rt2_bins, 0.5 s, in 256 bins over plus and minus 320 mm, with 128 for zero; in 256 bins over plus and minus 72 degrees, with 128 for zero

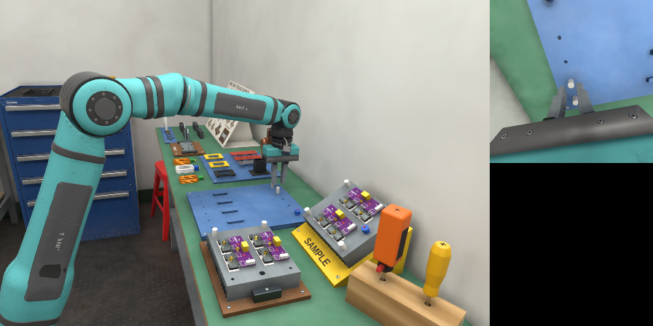R 767 -293 48, -1 0 -100, -73 68 1, 20. Base. Camera -185 -689 497, 82 45 -36, 49 -87 3

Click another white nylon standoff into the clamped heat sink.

0 128 128 124 128 128 128 208 128 128 128
